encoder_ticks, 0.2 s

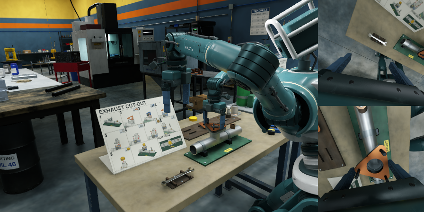R joints 111 18 -111 107 -74 71 7, 391 -26 126, -1 1 -100, -97 25 1, 95. L joints -5 121 26 106 126 -99 27, 352 371 336, 0 0 -100, 0 -100 0, 110. Torso joints 376. Base. Camera -58 1002 554, 59 -76 -28, -80 -60 -4
3309,2258,789,3261,1209,2860,2122,95,1996,3427,2342,3250,3479,927,2355,110,376,0,0,2048

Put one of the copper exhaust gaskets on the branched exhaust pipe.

3311,2252,773,3262,1208,2843,2123,92,1996,3425,2340,3253,3477,928,2357,110,378,0,0,2048
